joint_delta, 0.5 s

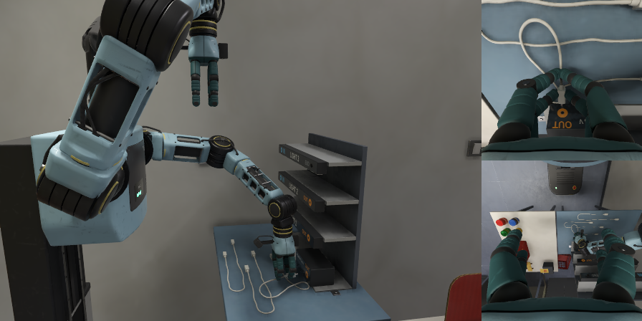R joints 150 22 -90 88 148 -111 -13, 282 -47 575, 0 0 -100, 0 100 0, 112, tips 19 -66 131, 19 66 131, -19 66 131, -19 -66 131. L joints 85 19 -116 75 91 -61 -34, 521 93 42, 4 0 -100, 2 100 0, 0, tips 19 3 131, 19 -7 132, -19 -12 131, -19 11 130. Torso joints 800. Base. Camera 264 -735 564, 14 97 -18, 99 -14 0

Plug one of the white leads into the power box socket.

L485480509446505499459500t500478487i500534477m500530482r500471483 B500500500
